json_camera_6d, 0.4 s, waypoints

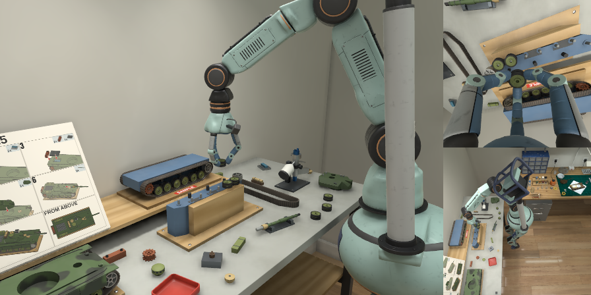R -2 38 1079, 1 96 29, -100 1 2, 25, tips 0 -20 145, 19 10 145, -17 11 145. Base. Camera 530, 0 -96 -28
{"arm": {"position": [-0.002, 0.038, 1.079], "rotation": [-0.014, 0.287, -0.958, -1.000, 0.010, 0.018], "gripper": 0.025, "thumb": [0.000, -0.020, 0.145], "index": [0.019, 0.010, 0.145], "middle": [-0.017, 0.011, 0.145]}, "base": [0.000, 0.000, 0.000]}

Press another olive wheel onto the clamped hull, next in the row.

{"arm": {"position": [-0.009, 0.056, 1.054], "rotation": [0.051, 0.282, -0.958, -0.999, 0.029, -0.045], "gripper": 0.011, "thumb": [0.000, -0.003, 0.137], "index": [-0.003, -0.003, 0.132], "middle": [0.004, -0.003, 0.132]}, "base": [0.000, 0.000, 0.000]}
